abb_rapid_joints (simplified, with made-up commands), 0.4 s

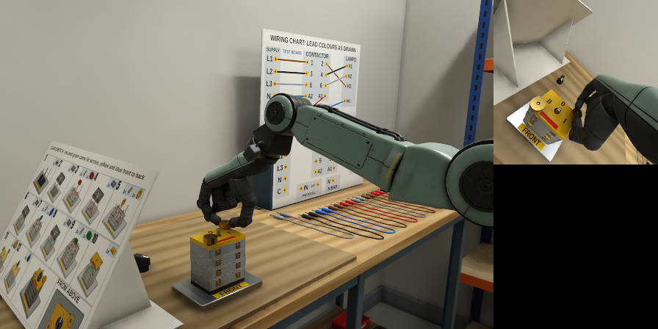R joints -20 22 84 8 -69 -13, 664 265 124, 0 1 -100, 84 54 1, 8, tips 17 37 128, 25 75 130, 8 54 76, -13 51 67. Torso joints 796. Base. Camera -62 516 399, 91 -37 -19, -37 -93 2
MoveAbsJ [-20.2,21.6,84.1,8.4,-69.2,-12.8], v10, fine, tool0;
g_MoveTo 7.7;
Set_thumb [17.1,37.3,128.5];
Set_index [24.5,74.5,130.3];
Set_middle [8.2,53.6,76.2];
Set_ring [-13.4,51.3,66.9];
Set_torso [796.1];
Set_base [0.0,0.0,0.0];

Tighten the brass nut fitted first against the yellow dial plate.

MoveAbsJ [-21.8,21.1,84.9,2.6,-68.8,-4.3], v60, fine, tool0;
g_MoveTo 0.0;
Set_thumb [26.6,63.3,113.5];
Set_index [29.2,51.6,116.3];
Set_middle [8.2,53.7,76.1];
Set_ring [-13.4,51.3,66.8];
Set_base [-0.1,0.0,0.0];
